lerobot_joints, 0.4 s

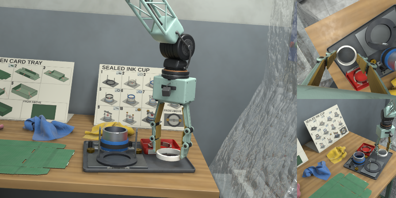R joints 48 56 74 -1 49 -16, 672 -707 60, 0 -1 -100, 52 85 -1, 88. Torso joints 143. Camera -554 -596 451, 98 -2 -18, -1 -100 7
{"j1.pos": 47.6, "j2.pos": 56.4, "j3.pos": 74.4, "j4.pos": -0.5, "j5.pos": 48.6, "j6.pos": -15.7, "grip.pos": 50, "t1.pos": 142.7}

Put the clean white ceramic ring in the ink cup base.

{"j1.pos": 46.8, "j2.pos": 50.7, "j3.pos": 75.6, "j4.pos": -0.6, "j5.pos": 53.8, "j6.pos": -14.8, "grip.pos": 45, "t1.pos": 142.8}
